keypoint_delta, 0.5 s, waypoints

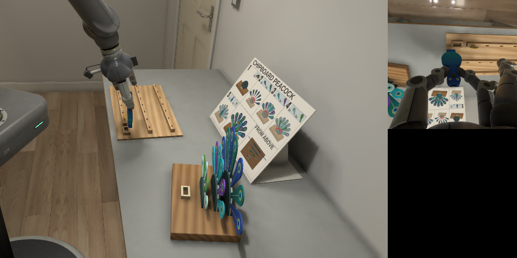R -158 541 1011, 27 95 16, -28 -8 96, 13, tips 0 -18 176, 30 106 170, 0 18 177, -30 106 171. Base. Camera 694, 6 53 85, 99 -11 0

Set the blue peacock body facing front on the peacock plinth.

R568485399499499508509501484t500508497i500491506m500486495r500491505 B500500500
